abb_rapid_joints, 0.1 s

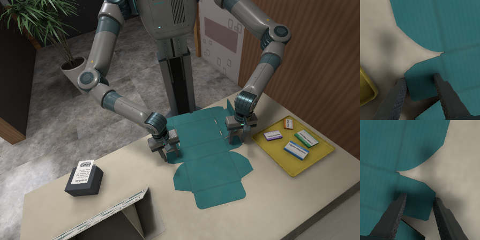R joints 63 28 -85 76 70 -74 43, 660 -165 14, 0 6 -100, 11 -99 -6, 51. L joints 64 28 -88 75 72 -73 44, 661 169 14, 0 -5 -100, -10 -99 5, 51. Torso joints 830. Base. Camera 1138 -107 790, -67 3 -74, 20 97 -14
T_ROB_R: MoveAbsJ [62.6,27.5,-85.1,75.7,70.0,-73.6,43.2], vmax, fine, tool0;
T_ROB_R: g_MoveTo 51.1;
T_ROB_L: MoveAbsJ [64.0,27.6,-87.6,75.4,71.5,-72.7,43.8], vmax, fine, tool0;
T_ROB_L: g_MoveTo 51.4;
Set_torso [829.7];
Set_base [0.0,0.0,0.0];

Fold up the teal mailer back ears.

T_ROB_R: MoveAbsJ [62.0,30.2,-85.4,83.0,64.1,-70.8,49.1], vmax, fine, tool0;
T_ROB_R: g_MoveTo 50.4;
T_ROB_L: MoveAbsJ [63.4,30.4,-87.9,82.8,65.5,-69.5,49.4], vmax, fine, tool0;
T_ROB_L: g_MoveTo 50.5;
